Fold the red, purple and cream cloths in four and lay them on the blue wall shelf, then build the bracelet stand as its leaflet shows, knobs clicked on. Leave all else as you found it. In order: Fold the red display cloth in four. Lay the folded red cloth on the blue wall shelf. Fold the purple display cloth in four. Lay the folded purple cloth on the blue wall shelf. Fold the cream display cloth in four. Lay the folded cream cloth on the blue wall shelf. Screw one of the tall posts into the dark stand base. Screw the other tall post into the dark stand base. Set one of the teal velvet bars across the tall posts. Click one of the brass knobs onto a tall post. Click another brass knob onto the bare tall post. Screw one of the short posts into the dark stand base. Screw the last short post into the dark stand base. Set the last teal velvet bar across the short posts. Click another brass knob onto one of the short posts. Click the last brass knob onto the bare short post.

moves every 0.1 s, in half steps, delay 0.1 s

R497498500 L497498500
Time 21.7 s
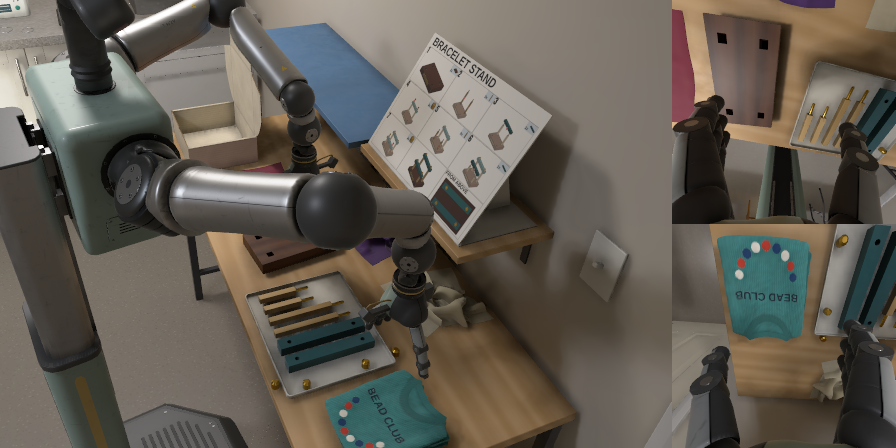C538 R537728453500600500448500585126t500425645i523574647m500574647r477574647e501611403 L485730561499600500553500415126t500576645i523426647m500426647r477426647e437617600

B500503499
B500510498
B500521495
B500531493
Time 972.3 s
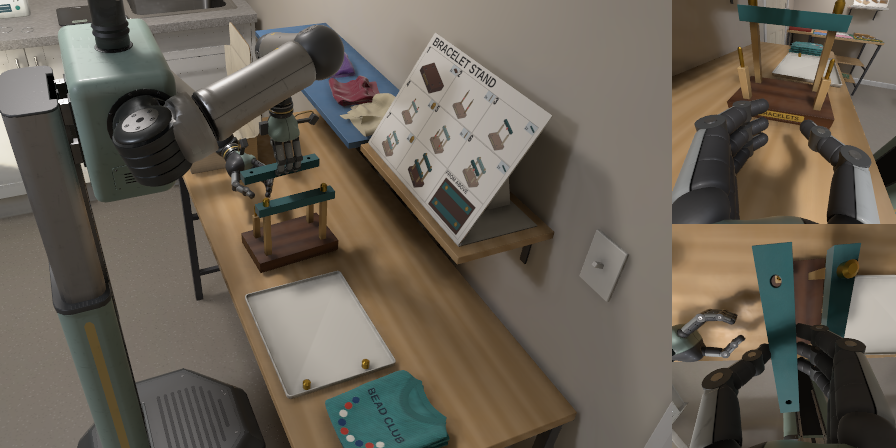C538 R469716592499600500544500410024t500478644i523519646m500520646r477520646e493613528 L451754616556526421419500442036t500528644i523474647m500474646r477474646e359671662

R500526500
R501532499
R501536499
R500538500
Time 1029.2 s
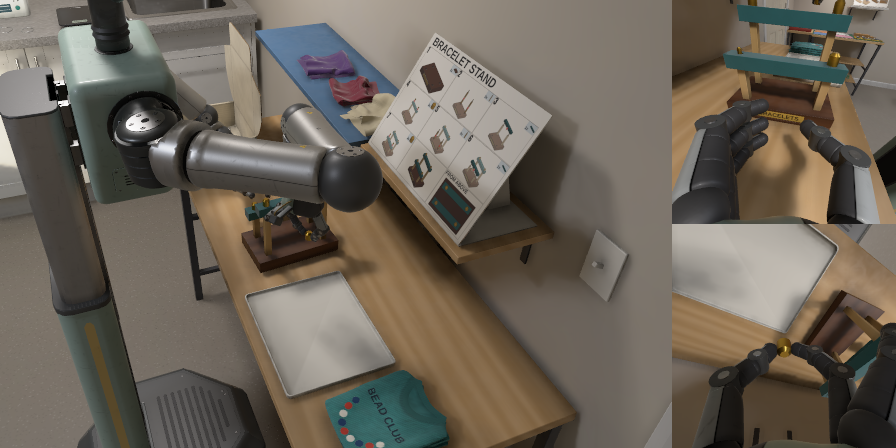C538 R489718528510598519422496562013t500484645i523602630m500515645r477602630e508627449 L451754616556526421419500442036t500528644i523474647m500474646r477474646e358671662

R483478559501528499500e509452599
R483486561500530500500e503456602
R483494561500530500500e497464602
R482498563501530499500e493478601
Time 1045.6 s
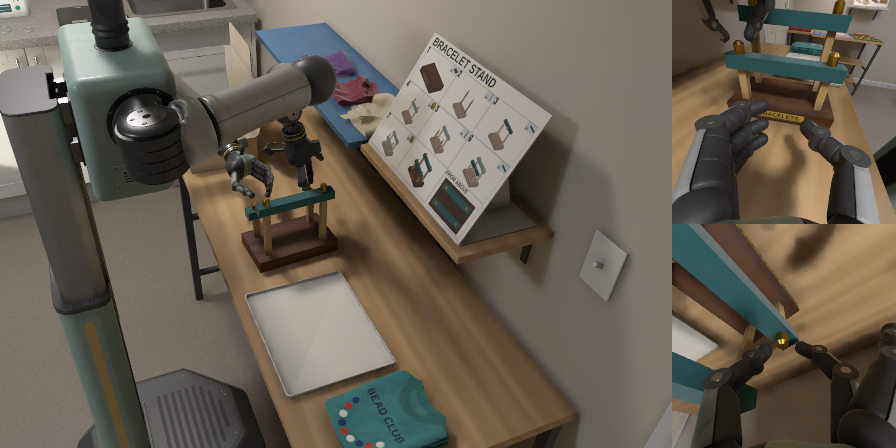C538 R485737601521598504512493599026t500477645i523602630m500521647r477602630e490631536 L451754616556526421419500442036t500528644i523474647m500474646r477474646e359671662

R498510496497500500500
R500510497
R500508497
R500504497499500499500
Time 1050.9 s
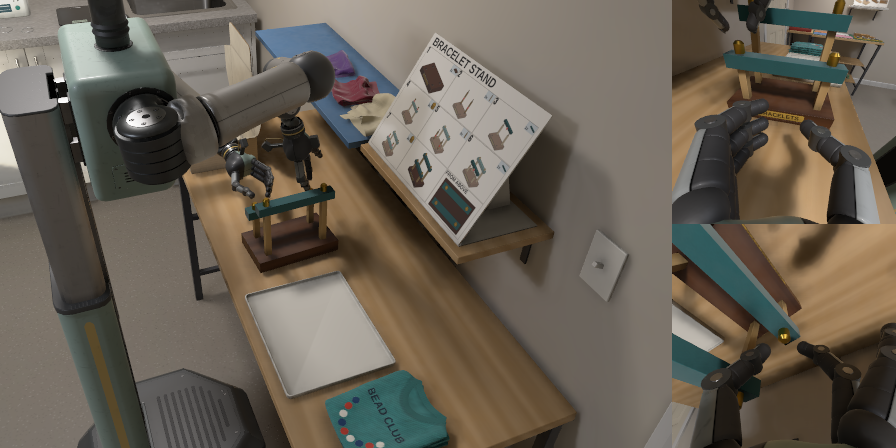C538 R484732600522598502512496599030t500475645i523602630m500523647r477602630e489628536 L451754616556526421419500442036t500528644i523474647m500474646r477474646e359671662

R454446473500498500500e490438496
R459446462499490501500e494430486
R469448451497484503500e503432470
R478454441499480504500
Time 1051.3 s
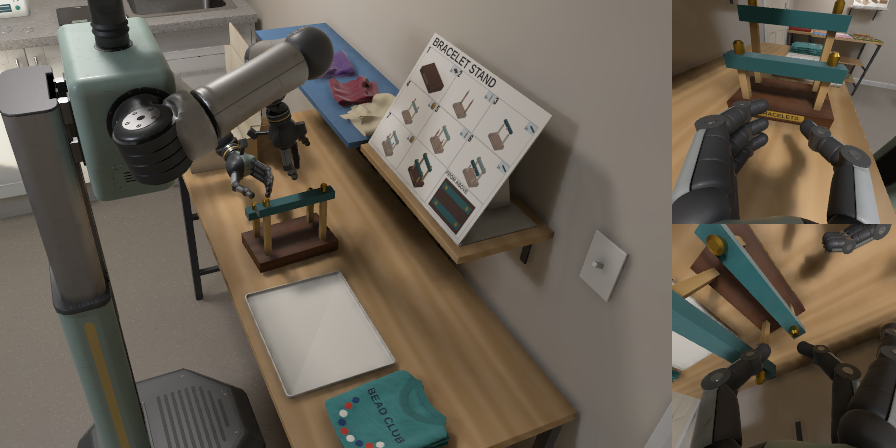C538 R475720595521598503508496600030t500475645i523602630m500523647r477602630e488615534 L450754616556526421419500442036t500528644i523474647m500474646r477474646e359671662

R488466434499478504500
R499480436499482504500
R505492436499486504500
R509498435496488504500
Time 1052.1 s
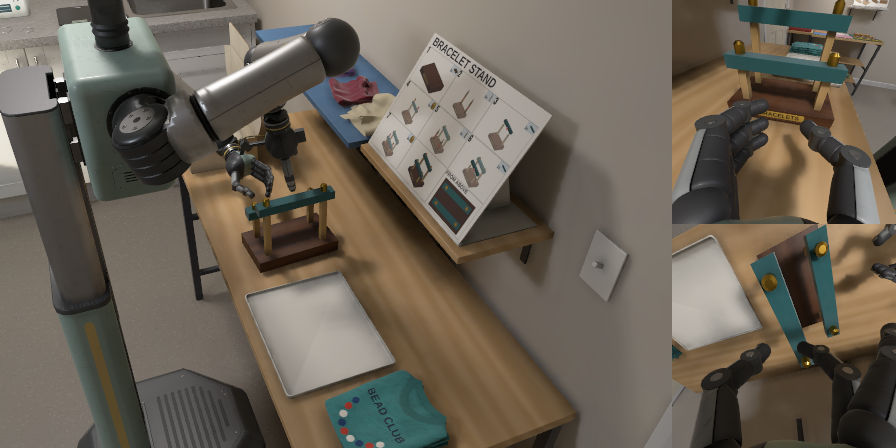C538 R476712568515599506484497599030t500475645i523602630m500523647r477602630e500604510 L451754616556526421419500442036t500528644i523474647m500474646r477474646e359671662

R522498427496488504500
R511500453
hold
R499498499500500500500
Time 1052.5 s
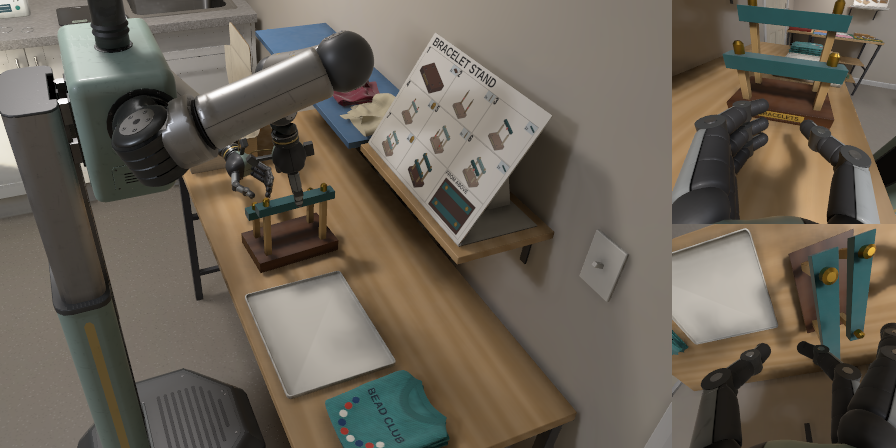C538 R480712554512599505476498597030t500475645i523601630m500523647r477602630e504604496 L451753615556526422419500442036t500528644i523474647m500474646r477474646e359671662

hold
hold
hold
hold
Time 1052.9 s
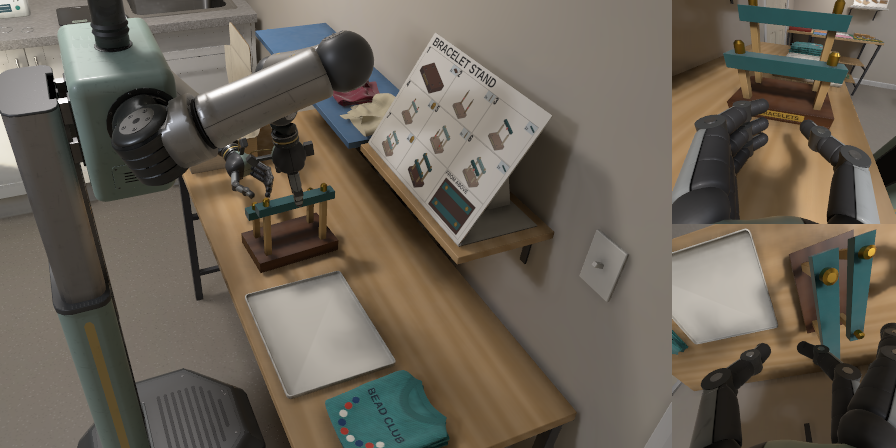C538 R480712554512599505476498597030t500475645i523601630m500523647r477602630e504604496 L450754616556526421419500442036t500528644i523474647m500474646r477474646e359671662

hold
R500500497
hold
hold
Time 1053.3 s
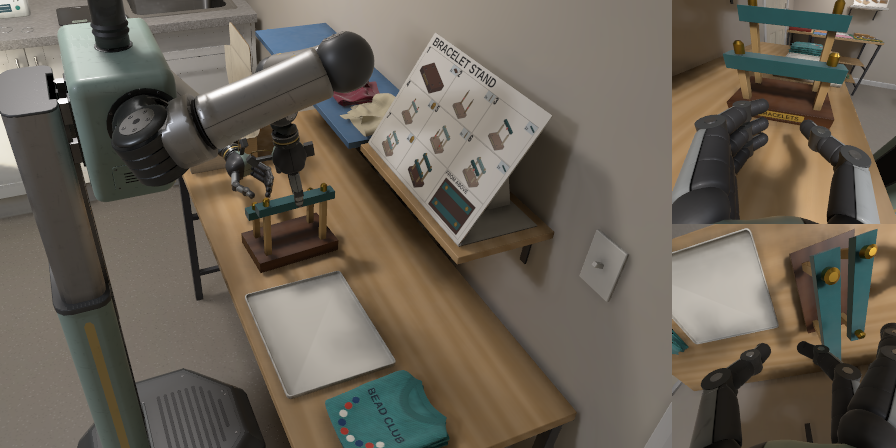C538 R480712554512599505476498597030t500475645i523601630m500523647r477602630e504604496 L451754616556526421419500442036t500528644i523474647m500474646r477474646e359671662

hold
R507498466499494501500t500480500i500450518m500520500r500449518
R518498434499490504500t500476500i500445517m500524500r500445517
R522498422499490504500t500476500i500459510m500524500r500459510e510498416
R519500424499490504500t500481499i500489500m500517499r500489500e505498422
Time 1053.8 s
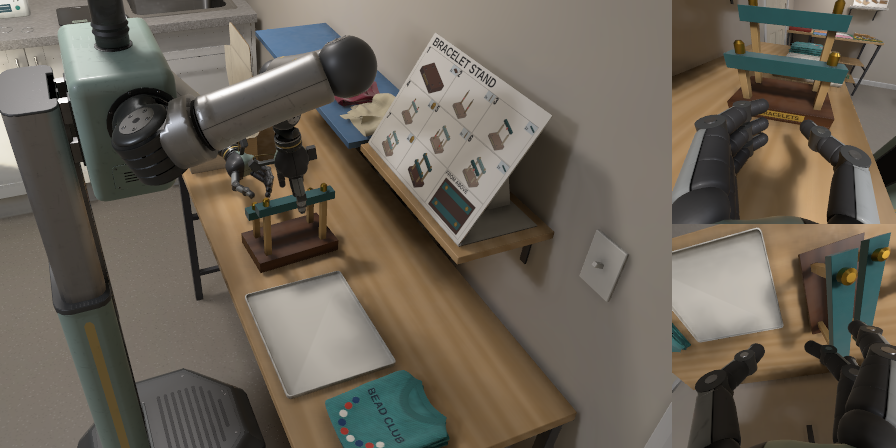C538 R482712548511599505473498596056t500463646i523565646m500537647r477565646e506604488 L450754616556526421419500442036t500528644i523474647m500474646r477474646e359671662

R516502427497492503500t500485500i500504500m500513500r500504500
R516504430497494503500t500486500i500509500m500512500r500509500
R516508430497496503500t500487500i500511500m500512500r500511500
R518510429499496501500t500487500i500511500m500512500r500511500
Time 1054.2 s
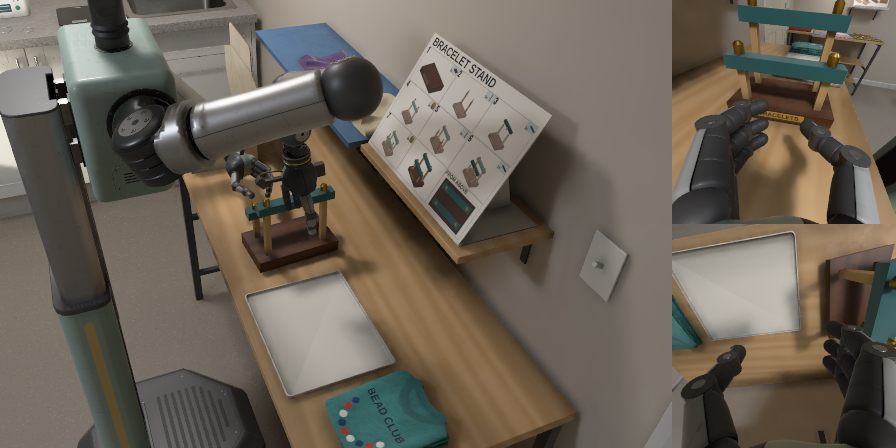C538 R487713532508600505467498594095t500443646i523557647m500556647r477557647e507604470 L450754616556526421419500442036t500528644i523474647m500474646r477474646e359671662

R519514427499496501500t500487500i500511500m500511500r500511500e489514427
R518516429497496503500t500489500i500510500m500510500r500510500
R518516429497496503500t500493499
R516518433497496503500e483536421
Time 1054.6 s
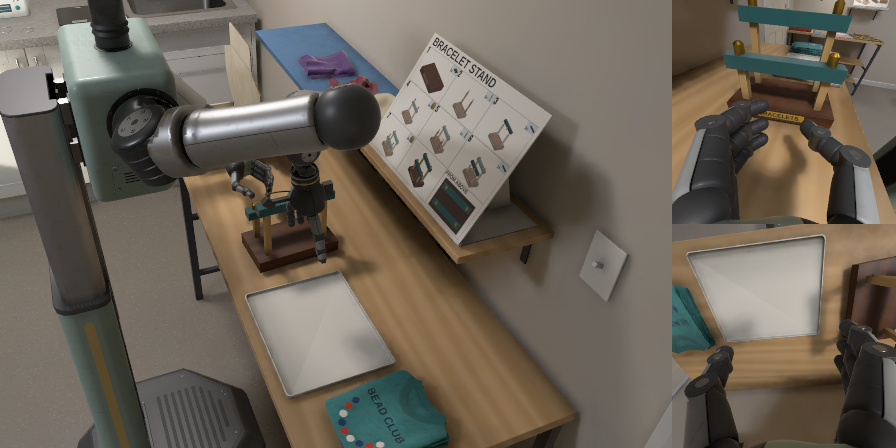C538 R491716517506600503464499593126t500428646i523571647m500571647r477571647e505608453 L451753616556526421419500442036t500528644i523474647m500474646r477474646e359671662

R515516443499496501500e484544430
R511514456499496501500e486536445
R508508469e488514469
R504504481e492506485
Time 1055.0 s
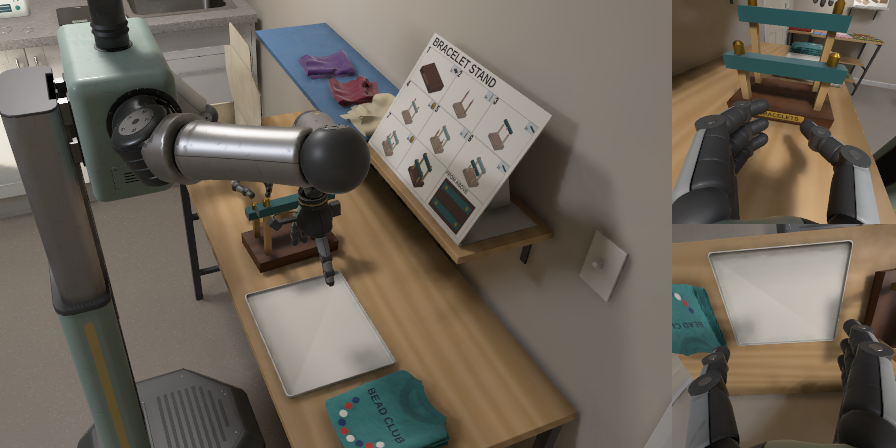C538 R495720505505600503461499592126t500425645i523574647m500574647r477574647e501616438 L451753616556526422419500442036t500528644i523474647m500474646r477474646e359671662

R500500492
hold
hold
hold
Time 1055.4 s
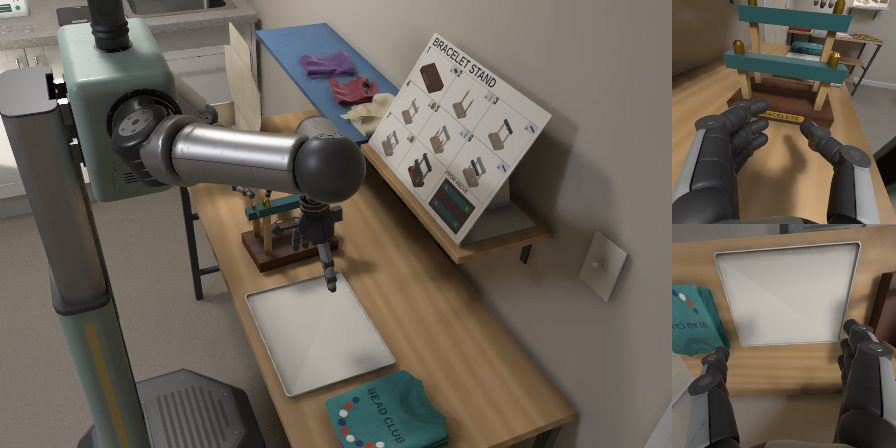C538 R495720502505600502461500592126t500425645i523574647m500574647r477574647e500617435 L451754616556526422419500442036t500528644i523474647m500474646r477474646e359671662

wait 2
R499498501
hold
R497500500
hold
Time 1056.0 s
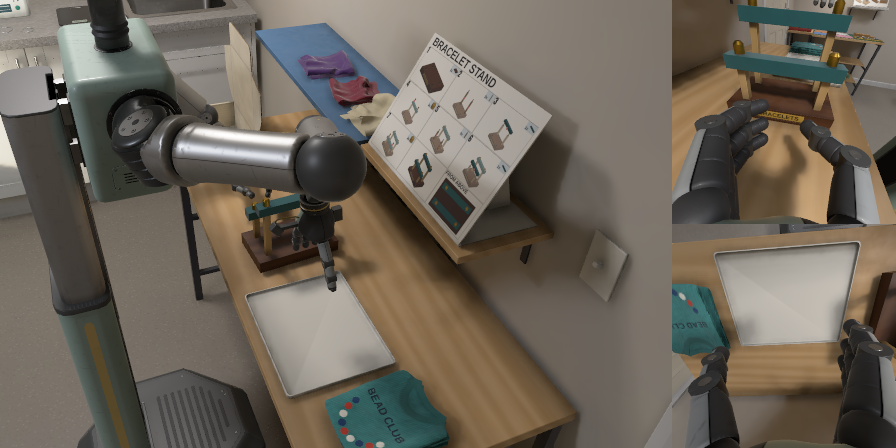C538 R496720503505600502461500592126t500425645i523574647m500574647r477574647e500616435 L451754616556526421419500442036t500528644i523474647m500474646r477474646e359671662

hold
L497496497t500502500i500497500m500497500r500497500
L496494499t500506500i500494500m500494500r500494500
L493492499t500509500i500491500m500491500r500491500
L489488498t500511500i500489500m500489500r500489500
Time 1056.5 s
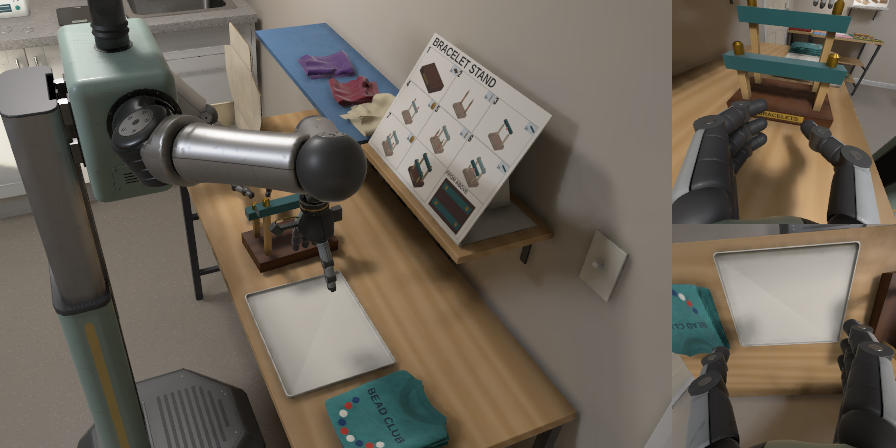C538 R495720503505600502461500592126t500425645i523574647m500574647r477574647e500617436 L450753616556526422419500442040t500530644i523472647m500472646r477472647e358670662

L486484498t500512500i500489500m500488500r500489500
L483480498t500513500i500488500m500488500r500488500
L481480496t500513500i500488500m500488500r500488500
L481480496t500513500i500488500m500488500r500488500
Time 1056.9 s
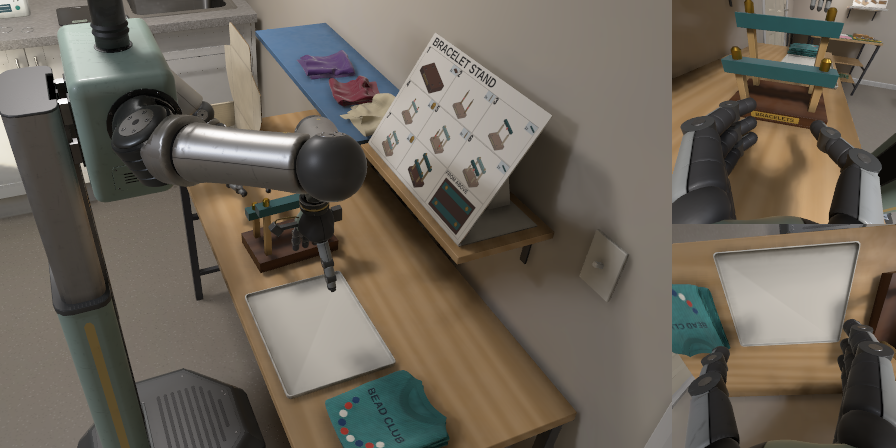C538 R495720503505600502461500592126t500425645i523574647m500574647r477574647e500617436 L448750615556526422419500442066t500542645i523459647m500458647r477459647e356667663

L483480498t500512500i500488500m500488500r500488500
L483480498t500512500i500489500m500489500r500489500
L481480496t500512500i500489500m500489500r500489500
L481480496t500513500i500489500m500489500r500489500
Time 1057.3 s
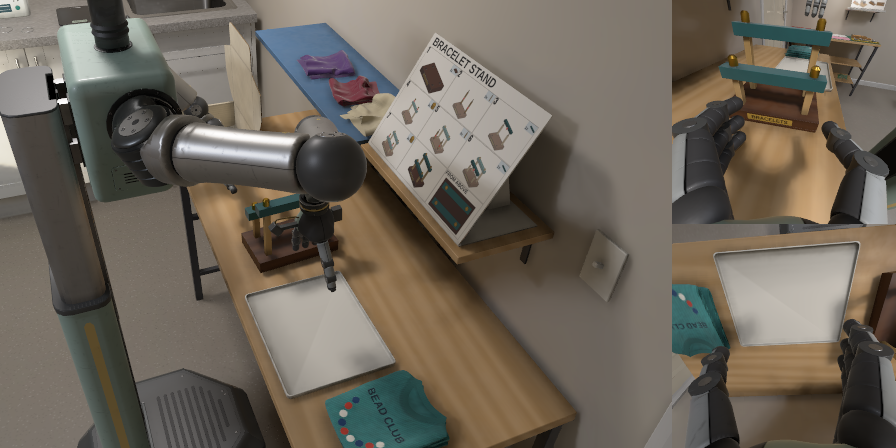C538 R495720503505600502461500592126t500425645i523574647m500574647r477574647e500617436 L444746615556526422419500442094t500556645i523444647m500444647r477444647e353662663

L480480498t500514500i500489500m500489500r500488500
L481480496t500510501i500489500m500489500r500489500
L483480498t500508501
L483480498t500505500r500497500
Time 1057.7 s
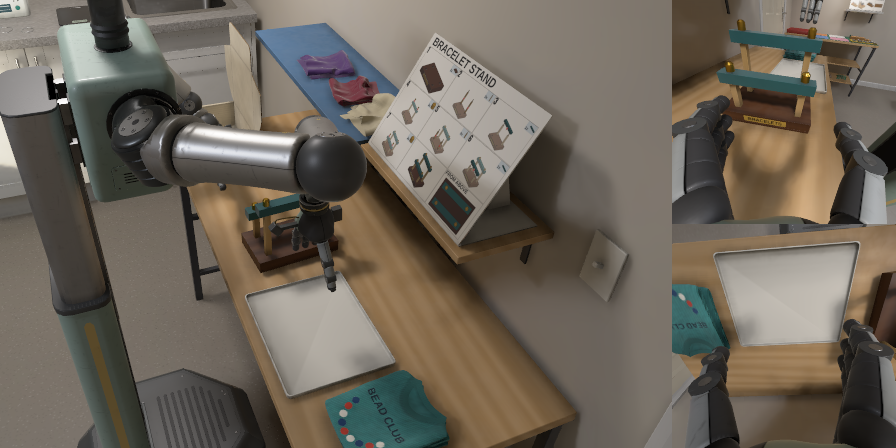C538 R495720503505600502461500592126t500425645i523574647m500574647r477574647e500617436 L440742615556526422419500442124t500571645i523429647m500429647r477429647e351657664

L482480499i500499500
L481480496
L484482496
L487486496
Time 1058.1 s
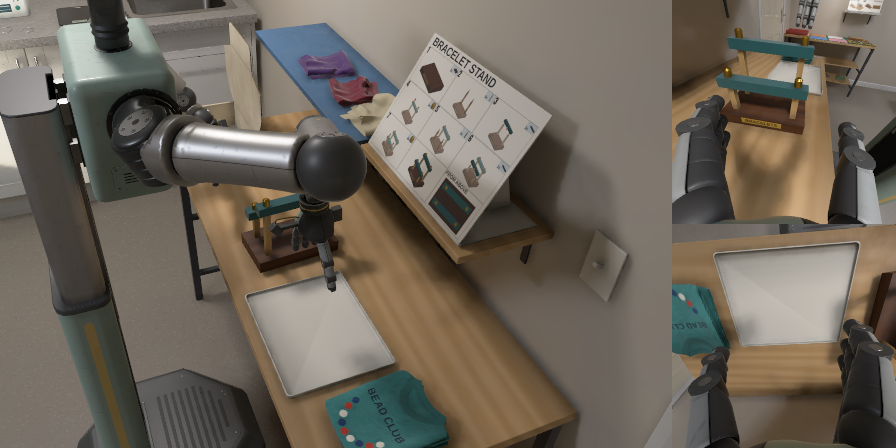C538 R495720503505600502461500592126t500425645i523574647m500574647r477574647e500617436 L437738615556526422419500442126t500575645i523426647m500426647r477426647e349652665

L490492499
L494494497
hold
L499498499
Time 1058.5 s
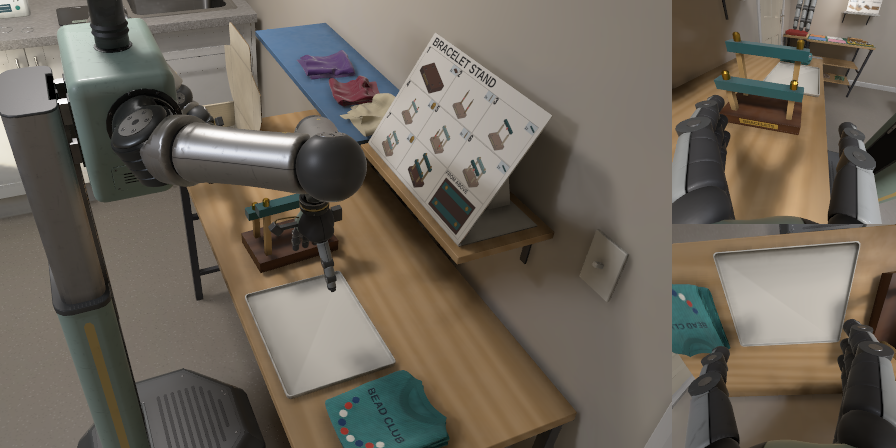C538 R495720503505600502461500592126t500425645i523574647m500574647r477574647e500617436 L435736614556526421419500442126t500576645i523426647m500426647r477426647e348649665

hold
hold
hold
hold
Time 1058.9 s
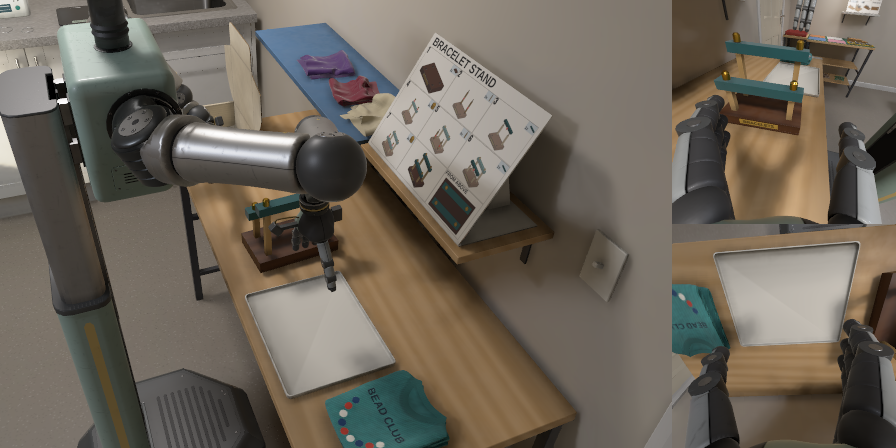C538 R495720503505600502461500592126t500425645i523574647m500574647r477574647e500617436 L435736614556526421419500442126t500576645i523426647m500426647r477426647e348649665

hold
hold
hold
hold
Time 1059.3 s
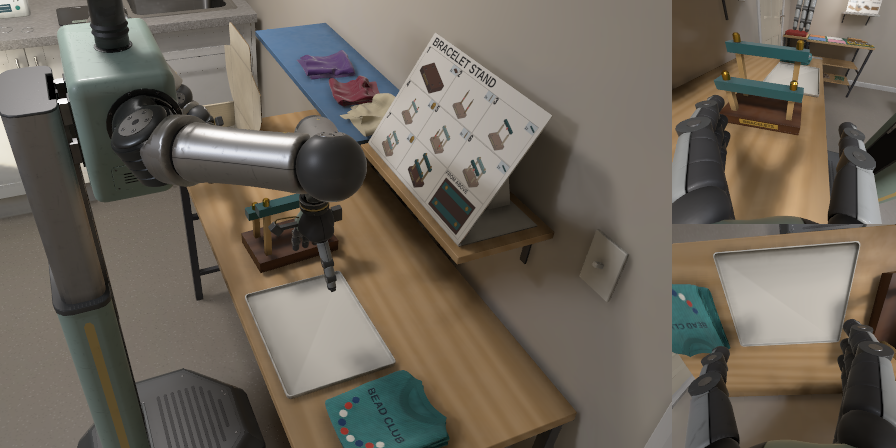C538 R495720503505600502461500592126t500425645i523574647m500574647r477574647e500617436 L435736614556526421419500442126t500576645i523426647m500426647r477426647e348649665

done
